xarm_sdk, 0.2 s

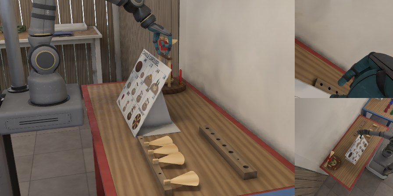R 502 19 321, 1 -4 -100, 95 -31 2, 9, tips 12 24 104, 13 55 105, 5 36 63. Base. Camera 138 -1225 594, 22 92 -34, 97 -24 -2
arm.set_servo_cartesian([501.5, 19.2, 321.1, 179.0, 1.8, 71.8])
arm.set_gripper_position(96)
arm.move_thumb(12.4, 23.9, 104.1)
arm.move_index(13.4, 54.8, 105.4)
arm.move_middle(4.9, 36.3, 62.6)
base.move(0.0, 0.0, 0.0)

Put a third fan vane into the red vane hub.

arm.set_servo_cartesian([476.0, -11.0, 302.3, 179.1, 1.8, 63.6])
arm.move_thumb(12.6, 24.0, 104.1)
arm.move_index(13.3, 54.7, 105.3)
arm.move_middle(4.8, 36.6, 61.9)
base.move(0.0, 0.1, 0.0)
